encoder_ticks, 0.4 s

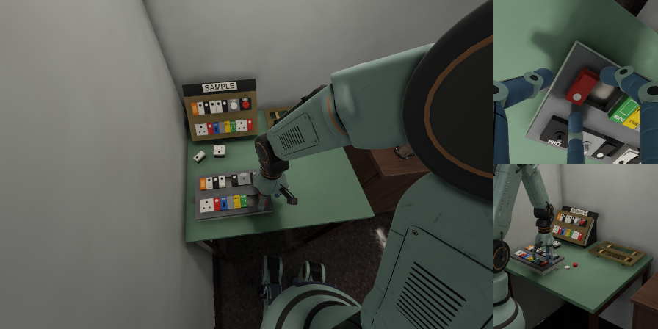R joints -30 16 128 -7 32 -69, 277 184 63, -8 -2 -100, -27 96 1, 58, tips 0 -34 147, 31 19 149, -35 20 149. Torso joints 215. Base. Camera 42 219 666, 49 7 -87, 13 -99 0
1703,2228,3504,1973,2414,1257,58,0,-34,147,31,19,149,-35,20,149,215,0,0,2048

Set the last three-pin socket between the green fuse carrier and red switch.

1672,2238,3413,1966,2496,1246,72,0,-42,147,38,21,147,-38,22,147,215,0,0,2048
